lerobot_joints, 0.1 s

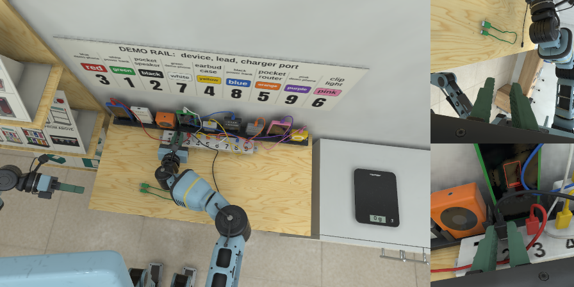R joints 95 13 -106 75 5 -61 -77, 690 -54 57, 91 0 -41, 0 -100 0, 15. L joints 65 71 -51 112 130 -61 20, 417 227 176, -1 -86 -51, 0 -51 86, 22. Torso joints 450. Base. Camera 343 -249 1123, 30 4 -95, 12 -99 0
{"right_j1.pos": 95.2, "right_j2.pos": 13.2, "right_j3.pos": -106.2, "right_j4.pos": 75.5, "right_j5.pos": 5.0, "right_j6.pos": -60.9, "right_j7.pos": -76.8, "right_grip.pos": 13, "left_j1.pos": 65.2, "left_j2.pos": 71.5, "left_j3.pos": -50.7, "left_j4.pos": 111.6, "left_j5.pos": 130.2, "left_j6.pos": -60.6, "left_j7.pos": 19.5, "left_grip.pos": 20, "t1.pos": 449.9, "forward.pos": 0.0, "left.pos": 0.0, "turn_left.pos": 0.0}

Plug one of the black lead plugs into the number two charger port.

{"right_j1.pos": 94.7, "right_j2.pos": 12.9, "right_j3.pos": -106.3, "right_j4.pos": 74.5, "right_j5.pos": 5.4, "right_j6.pos": -60.1, "right_j7.pos": -76.9, "right_grip.pos": 0, "left_j1.pos": 65.4, "left_j2.pos": 71.3, "left_j3.pos": -50.6, "left_j4.pos": 111.3, "left_j5.pos": 130.2, "left_j6.pos": -60.8, "left_j7.pos": 19.6, "left_grip.pos": 20, "t1.pos": 449.4, "forward.pos": 0.0, "left.pos": 0.0, "turn_left.pos": 0.0}
